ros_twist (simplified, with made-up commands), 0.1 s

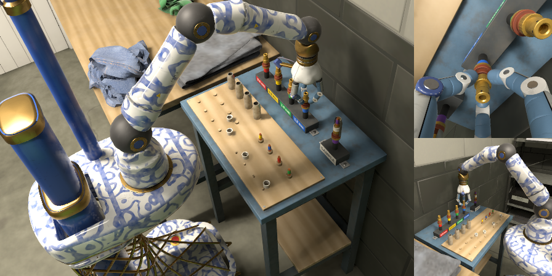R 596 -28 105, 0 0 -100, 100 9 0, 15, tips 0 -15 147, 13 7 146, -14 7 147. Base. Camera 1 -877 1101, 19 65 -74, 89 -43 -14

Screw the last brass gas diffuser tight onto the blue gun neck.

twist: {linear: {x: 0.001, y: 0.000, z: 0.004}, angular: {x: -0.03, y: -0.01, z: -2.28}}
gripper: {position: 0.000}
thumb: {thumb_x: 0.000, thumb_y: 0.000, thumb_z: 0.000}
index: {index_x: 0.000, index_y: 0.000, index_z: 0.000}
middle: {middle_x: 0.000, middle_y: 0.000, middle_z: 0.000}
cmd_vel: {linear: {x: 0.000, y: 0.000}, angular: {z: 0.00}}
